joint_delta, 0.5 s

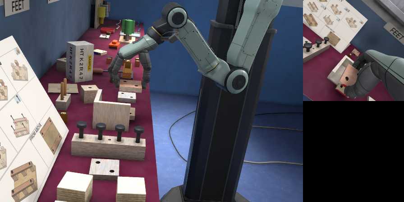R joints 70 7 128 -10 -99 12, 226 -454 144, 0 0 -100, 6 -100 0, 67, tips 20 12 149, 27 98 150, 6 98 150, -16 98 145. Torso joints 646. Base. Camera 1261 -464 478, -93 8 -35, 4 99 11

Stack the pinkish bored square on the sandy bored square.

R532466441505593511485t500521498i499487499m500493499r500497500 B500500500
